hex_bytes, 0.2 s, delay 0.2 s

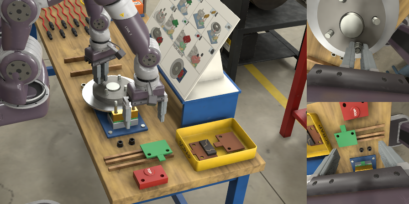R 24 909 1153, 0 100 0, -93 0 -36, 94. L -126 968 1445, 0 100 0, -76 0 -65, 18. Base. Camera 1070, 3 59 81, 100 -6 0

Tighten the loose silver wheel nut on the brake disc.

8008008008008008000108008008008027FED21FEB800800800
